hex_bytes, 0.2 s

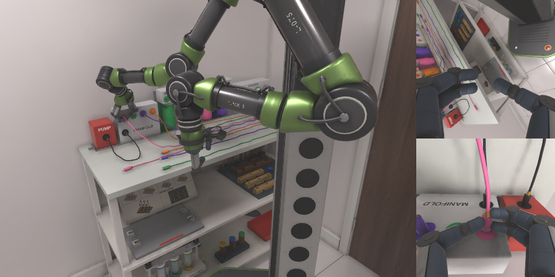R -406 461 1301, -14 98 16, -76 0 -65, 5, tips 0 -9 127, 12 14 131, -12 13 131. L -26 383 761, 20 77 61, -18 64 -75, 21, tips 0 20 130, 12 -18 131, -12 -18 131. Base. Camera 591, -1 40 92, 100 4 0

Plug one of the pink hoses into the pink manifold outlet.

7747E9819800800800FFF8008187E98007E47EE8007EC7EA80A80B7F8800800800D538008008008008008008008008007FD805802
